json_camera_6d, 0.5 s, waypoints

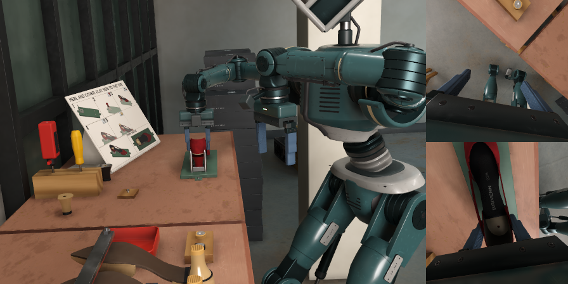R -49 14 1641, 5 96 26, 100 -5 -1, 53. L 144 26 1141, 6 97 25, -43 -20 88, 110. Base. Camera 503, -5 -97 -25
{"right": {"position": [-0.049, 0.014, 1.641], "rotation": [-0.001, -0.259, 0.966, 0.999, -0.047, -0.012], "gripper": 0.053}, "left": {"position": [0.144, 0.026, 1.141], "rotation": [-0.902, 0.157, -0.402, -0.428, -0.202, 0.881], "gripper": 0.110}, "base": [0.000, 0.000, 0.000]}

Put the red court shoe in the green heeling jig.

{"right": {"position": [-0.048, 0.021, 1.643], "rotation": [-0.001, -0.262, 0.965, 0.999, -0.047, -0.012], "gripper": 0.044}, "left": {"position": [0.144, 0.026, 1.141], "rotation": [-0.902, 0.157, -0.402, -0.428, -0.202, 0.881], "gripper": 0.110}, "base": [0.000, 0.000, 0.000]}
